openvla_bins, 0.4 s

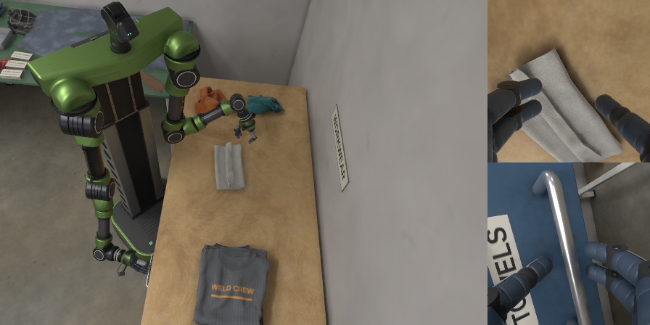R -446 512 1715, 77 54 33, -56 34 75, 30, tips 0 -24 145, 12 23 146, -12 23 146. L 6 -130 1917, -10 57 82, 82 51 -25, 50, tips 0 34 145, 12 -33 146, -12 -33 147. Base. Camera 2432, 10 -56 -82

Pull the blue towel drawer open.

128 128 128 128 128 128 40 128 132 128 128 124 128 128 123 128 128 128 128 128 128 128 101 128 128 128 128 128 128 128 128 128 128 128 128
